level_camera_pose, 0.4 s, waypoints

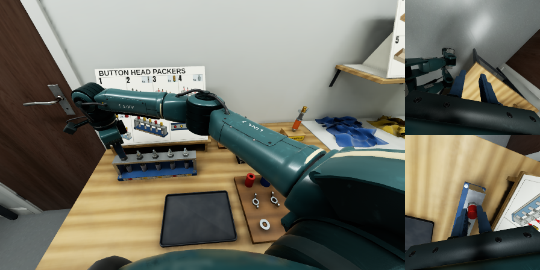R -287 373 365, 1 100 3, -58 -1 82, 19. L -436 255 7, -1 100 0, -50 -1 86, 29. Base. Head -30 39. Camera 493, 0 63 78, 100 0 0
R428593341501600503442499582019 L391564252499600500450499586029 B500500500 E500500

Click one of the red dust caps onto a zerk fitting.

R428593341502600503443499582034 L391564251500600500450500586029
